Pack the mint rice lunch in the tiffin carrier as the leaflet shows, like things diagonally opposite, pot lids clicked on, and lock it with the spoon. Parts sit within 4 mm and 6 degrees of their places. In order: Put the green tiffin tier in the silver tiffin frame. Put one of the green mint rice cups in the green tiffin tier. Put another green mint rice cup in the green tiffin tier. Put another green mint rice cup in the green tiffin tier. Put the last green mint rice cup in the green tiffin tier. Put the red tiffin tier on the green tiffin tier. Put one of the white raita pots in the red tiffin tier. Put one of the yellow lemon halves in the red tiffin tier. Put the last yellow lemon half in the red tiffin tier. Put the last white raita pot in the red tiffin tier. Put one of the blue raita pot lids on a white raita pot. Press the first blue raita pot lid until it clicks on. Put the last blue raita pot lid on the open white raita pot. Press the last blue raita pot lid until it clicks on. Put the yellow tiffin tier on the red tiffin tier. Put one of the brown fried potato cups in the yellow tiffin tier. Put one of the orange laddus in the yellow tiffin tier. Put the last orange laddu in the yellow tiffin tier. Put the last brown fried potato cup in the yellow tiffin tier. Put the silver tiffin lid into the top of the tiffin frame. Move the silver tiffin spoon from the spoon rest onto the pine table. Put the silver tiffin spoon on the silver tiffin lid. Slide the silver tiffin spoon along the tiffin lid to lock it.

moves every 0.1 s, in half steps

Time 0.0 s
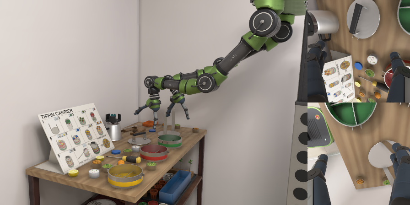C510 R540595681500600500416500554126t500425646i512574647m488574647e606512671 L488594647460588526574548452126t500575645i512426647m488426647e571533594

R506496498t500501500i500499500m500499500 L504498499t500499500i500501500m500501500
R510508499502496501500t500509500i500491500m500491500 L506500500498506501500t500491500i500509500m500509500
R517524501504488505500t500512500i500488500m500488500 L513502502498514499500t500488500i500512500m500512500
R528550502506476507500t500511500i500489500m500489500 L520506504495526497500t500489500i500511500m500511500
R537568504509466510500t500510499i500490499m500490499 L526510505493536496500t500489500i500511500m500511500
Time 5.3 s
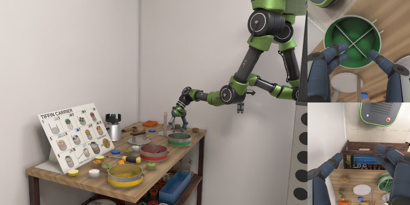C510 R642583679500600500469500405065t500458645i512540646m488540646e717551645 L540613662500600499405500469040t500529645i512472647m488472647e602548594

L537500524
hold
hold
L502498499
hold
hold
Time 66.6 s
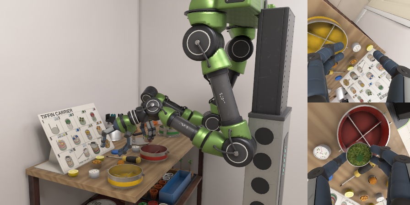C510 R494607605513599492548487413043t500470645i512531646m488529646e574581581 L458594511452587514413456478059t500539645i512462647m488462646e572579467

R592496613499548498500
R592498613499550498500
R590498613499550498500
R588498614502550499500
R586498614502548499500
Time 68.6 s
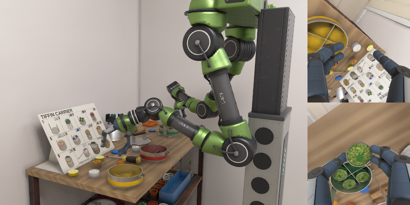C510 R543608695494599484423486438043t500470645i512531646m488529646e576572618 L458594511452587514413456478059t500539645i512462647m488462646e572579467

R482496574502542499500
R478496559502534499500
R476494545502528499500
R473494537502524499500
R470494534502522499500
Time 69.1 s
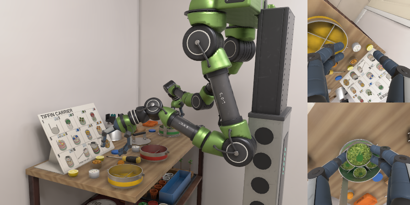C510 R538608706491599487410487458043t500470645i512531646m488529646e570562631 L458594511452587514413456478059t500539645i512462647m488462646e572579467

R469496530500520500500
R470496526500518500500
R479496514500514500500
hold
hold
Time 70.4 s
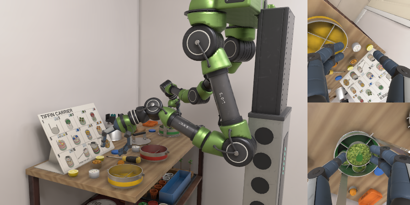C510 R534607711490599488406487467043t500469645i512530646m488529646e566555637 L458594511452587514413456478059t500539645i512462647m488462646e572578467

R499496496
hold
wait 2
R503516497
R503534497502500499500
R505552494
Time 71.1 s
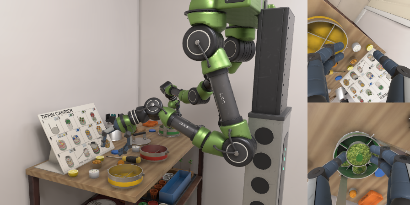C510 R534611710491599488406487467043t500469645i512530646m488529646e566555637 L458594511452587514413456478059t500539645i512462647m488462646e572578467

R503556497
R501558496
R499554498
R501548498
R501538498t500507499i500494499m500496499
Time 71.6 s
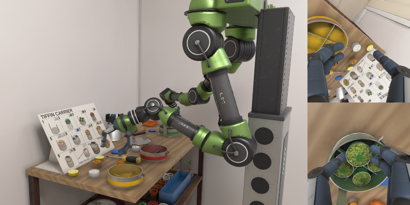C510 R534622710491599488406487467043t500469645i512530646m488529646e566556637 L458594511452587514413456478059t500539645i512462647m488462646e572578467

R501524498t500502500i500498500m500499500
Rt500499500i500501500m500501500
R501502498t500498500i500502500m500502500
Rt500497500i500503500m500503500
Rm500503500
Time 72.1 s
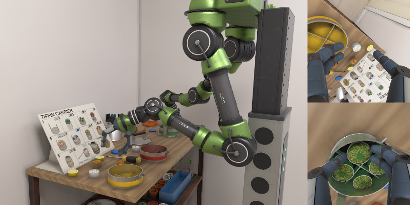C510 R534625710491599488406487467048t500467646i512533646m488531647e566555637 L458594511452587514413456478059t500539645i512462647m488462646e572578467

hold
Rt500498500
Rt500498500
Rt500498500
Rt500498500
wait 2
R501474498
R502450499500498500500t500503500i500496500m500496500
R506436498t500505500i500495500m500495500
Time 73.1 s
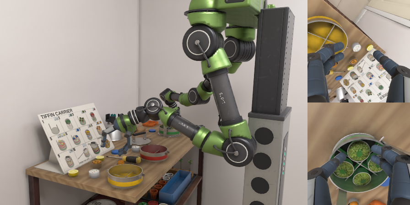C510 R534620710491599488407487467049t500466645i512532646m488531647e566556636 L458594511452587514413456478059t500539645i512462647m488462646e572579467

R513442496500494500500m500496500
R528462488498488501500t500501500i500499500m500499500
R537480478499480502500t500505499i500496499m500496499
R538496460499472502500t500502500i500499500m500499500
R532504440501466502500t500505499i500497499m500496499
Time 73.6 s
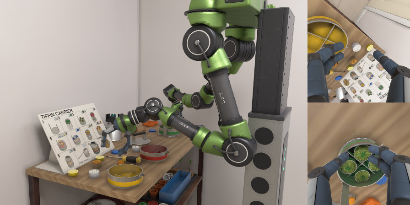C510 R539615707491599487411486456039t500471645i512528646m488527646e570561632 L458594511452587514413456478059t500539645i512462647m488462646e572579467

R517506418502460501500t500500501i500500501m500501501
R503506397504454501500
R486504381504450501500
R475502372504450499500t500499500m500501500
R465500367504450499500
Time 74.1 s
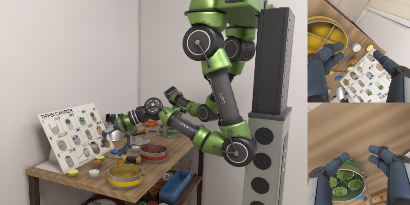C510 R538616685495599488430488429040t500471646i512528647m488528647e577575613 L458594511452587514413456478059t500539645i512462647m488462646e572579467

R457500362504450499500
R452500360504448501500
R450498358504448501500
R448496359504450501500
R446496360504450501500
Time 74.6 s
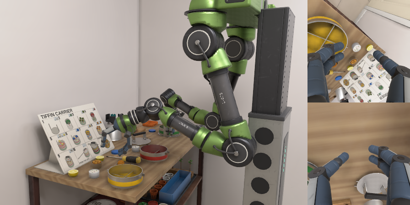C510 R528616657500600491460491409040t500471646i512528647m488528647e583582593 L458594511452587514413456478059t500539645i512462647m488462646e572579467

R444496360504452501500
R444496360504452501500
R444494360505452503500
R444494360505452503500
R444492360505450503500
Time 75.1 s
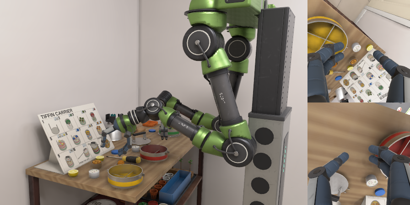C510 R516615629502600496493496400040t500471646i512528647m488528647e589584583 L458594511452587514413456478059t500539645i512462647m488462646e572579467

R445492362505450503500
R447492363503452503500
R449492371504454505500
R457492390501460504500
R469494415501470504500
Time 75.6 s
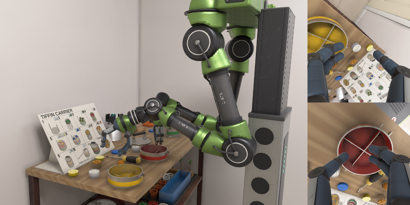C510 R505613603501600500526499403040t500471646i512528647m488528647e590585578 L458594511452587514413456478059t500539645i512462647m488462646e572579467

R480496447501482502500
hold
hold
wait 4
R502498501
hold
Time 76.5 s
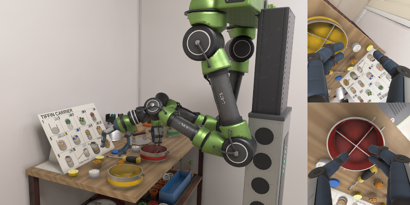C510 R503613598500600500531500405040t500471646i512528647m488528647e590585578 L458594511452587514413456478059t500539645i512462647m488462646e572579467

hold
R501518502
R498536501
R496554501
R496560499
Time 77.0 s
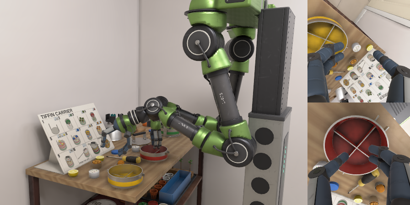C510 R502619599501600500531500405040t500471646i512528647m488528647e590585578 L458594511452587514413456478059t500539645i512462647m488462646e572579467

R496560499499500502500
R498556499
R500550500
R502542499
R502528499
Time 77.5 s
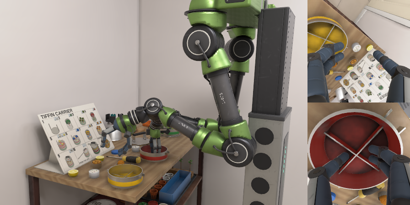C510 R501630599500600499531499405040t500471646i512528647m488528647e592585578 L458594511452587514413456478059t500539645i512462647m488462646e572579467

R502514499
hold
Rt500505500i500495500m500495500
Rt500512500i500487500m500488500
Rt500512500i500487500m500488500
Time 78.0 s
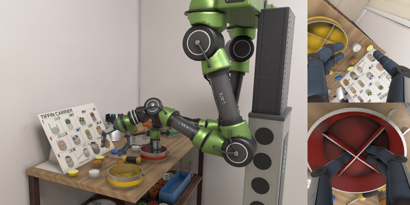C510 R501631599499600499531499405026t500478646i512521647m488521647e593585578 L458594511452587514413456478059t500539645i512462647m488462646e572579467

Rt500512500i500488500m500488500
Rt500505498i500496498m500496498
Rt500509495i500493496m500494496
Rt500511494i500492495m500493496
Rt500508496i500493497m500494498
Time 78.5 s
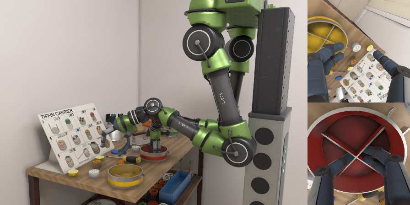C510 R501631599500600499531499405017t500483644i512517646m488517646e593585578 L458594511452587514413456478059t500539645i512462647m488462646e572579467

Rt500509497i500492498m500493498
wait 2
R502476501
R502452508500502500500
R501426531502510499500
R500410556502518499500
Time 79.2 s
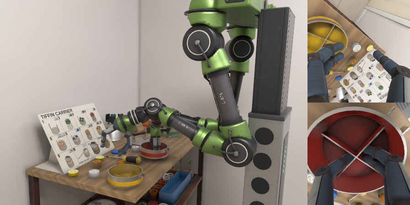C510 R501625600500600499530499405017t500483644i512517646m488517646e592585578 L458594511452587514413456478059t500539645i512462647m488462646e572579467

R502406585502528499500t500510497i500491497m500492498
R502408606500534500500t500512496i500490496m500490497
R504416620500538500500t500513495i500488496m500489497
R506420625502540501500
R509426629502540499500
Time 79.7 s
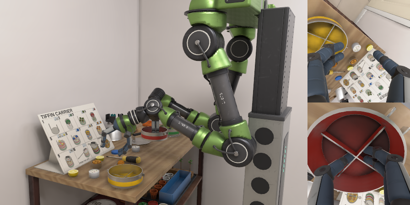C510 R502608621499600499507500400016t500483645i512516646m488516646e581583583 L458594511452587514413456478059t500539645i512462647m488462646e572579467

R509428631502540499500i500489496m500490496
R510432633502540499500
R512436634502542501500
R514440633502542501500
R517442635502542501500
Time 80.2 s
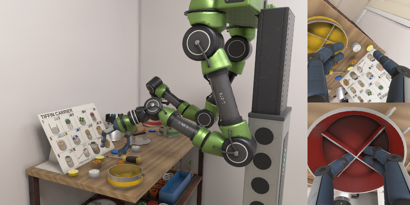C510 R504594648499600500478500402016t500483645i512516646m488516646e568578594 L458594511452587514413456478059t500539645i512462647m488462646e572579467

R519444636502542499500
R520446638502542499500
R524450637502542499500
R526454638502544499500
R531458639502546499500
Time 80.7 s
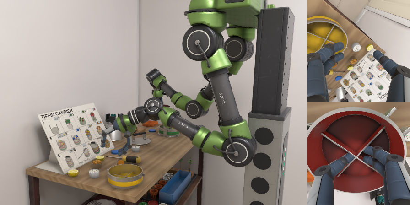C510 R508584676500600501450501413016t500483645i512516646m488516646e559568612 L458594511452587514413456478059t500539645i512462647m488462646e572579467

R535462638502546499500
R540468636502548501500
R545474631502548501500
R551484623502550501500
R553496609500550500500
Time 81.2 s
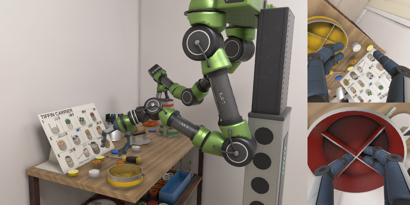C510 R516579704500600501424501435016t500483645i512516646m488516646e555554630 L458594511452587514413456478059t500539645i512462647m488462646e572578467

R556508592500550500500
R556518571498548501500
R550522548498540501500
R540520528498532501500
R524512512
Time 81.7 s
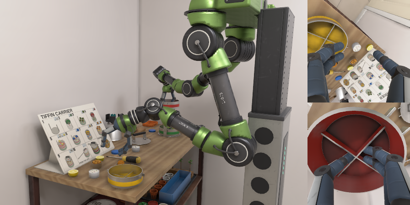C510 R527583719500600499408500462016t500483645i512516646m488516646e558545642 L458594511452587514413456478059t500539645i512462647m488462646e572578467

R511504503
R504498499502502499500
hold
hold
hold
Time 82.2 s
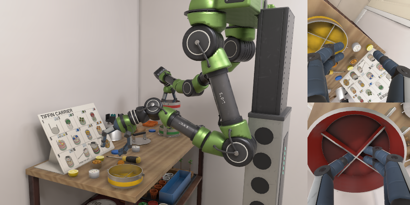C510 R528584720500600500406500465016t500483645i512516646m488516646e558544642 L458594511452587514413456478059t500539645i512462647m488462646e572578467

hold
R501496496
R500496494
hold
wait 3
R501506498501502502500
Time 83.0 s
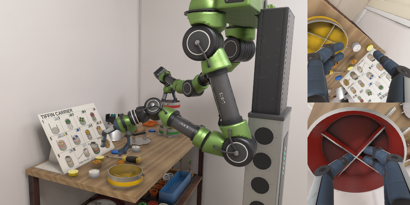C510 R528584719500600500406500465016t500483645i512516646m488516646e558545642 L458594511452587514413456478059t500539645i512462647m488462646e572578467

R503516495499502504500
R503532495
R503544495
R501554498
R501558498
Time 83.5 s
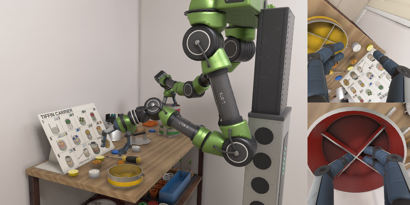C510 R528592719498600499406498466016t500483645i512516646m488516646e559547641 L458594511452587514413456478059t500539645i512462647m488462646e572578467

R501560498
R501564496
R501576496
R501586496
R501584498
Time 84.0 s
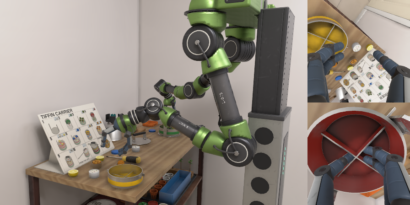C510 R528607719498600499406498466016t500483645i512516646m488516646e560548640 L458594511452587514413456478059t500539645i512462647m488462646e572578467

R501572498
R501554498
R501540498t500510497i500491497m500492497
R501522496t500503499i500497499m500497499
R501510496t500499500i500501500m500501500
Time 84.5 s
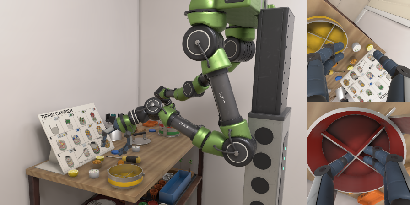C510 R528618719498600500406498466018t500482645i512517647m488517646e559546642 L458594511452587514413456478059t500539645i512462647m488462646e572578467

Rt500498500i500502500m500502500
Rt500497500i500503500m500503500
Rt500496500i500504500m500504500
Rt500494500i500507500m500506500
Rt500494500i500505500
hold
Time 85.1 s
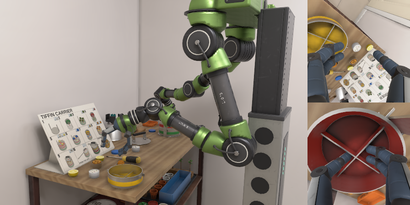C510 R528618719498600500406498466031t500475645i512524647m488523646e559546641 L458594511452587514413456478059t500539645i512462647m488462646e572578467

hold
Rt500498501
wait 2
R502474499
R502450499
R502428499t500501500
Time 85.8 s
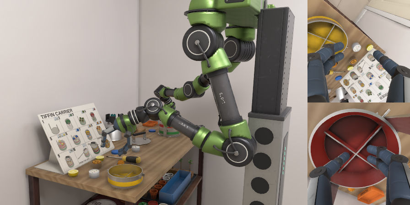C510 R528614719498600500406498466035t500472646i512525647m488524646e559547641 L458594511452587514413456478059t500539645i512462647m488462646e572578467

R499424496t500502500
R483434491500496500500
R459450483502490499500t500497500i500504500m500505500
R428466467502482499500t500488500i500513500m500513500
R402476450504474499500t500486500i500514500m500514500
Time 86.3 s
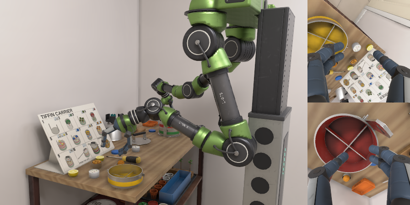C510 R521603716498600500408499460047t500467646i512531647m488532646e557547639 L458594511452587514413456478059t500539645i512462647m488462646e572578467

R389486428504470501500
R389494414504466501500
R397502399504468501500
R407508390505468503500
R417512381505468503500
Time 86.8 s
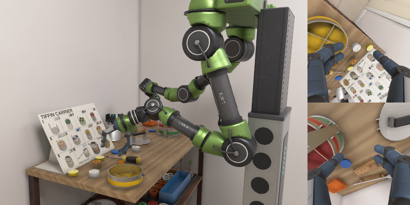C510 R499603698498600503419500441062t500460646i512539647m488539646e549551628 L458594511452587514413456478059t500539645i512462647m488462646e572578467

R426516376506468505500
R437520371506470505500
R444522368506472505500
R454524366504474505500
R460526364504474505500
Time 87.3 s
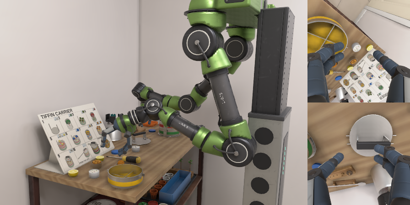C510 R486607672494600507433501425062t500460646i512539647m488539646e550563611 L458594511452587514413456478059t500539645i512462647m488462646e572578467

R465528362504474505500
R471528360504474505500
R475528359504476507500
R478530361502476508500
R481530364502478508500
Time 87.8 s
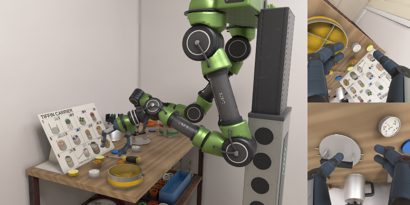C510 R479613644488599508448501415062t500460646i512539647m488539646e556572595 L458594511452587514413456478059t500539645i512462647m488462646e572579467

R485528371502478506500
R489524391502482506500
R493518414501486504500
R497512449
hold
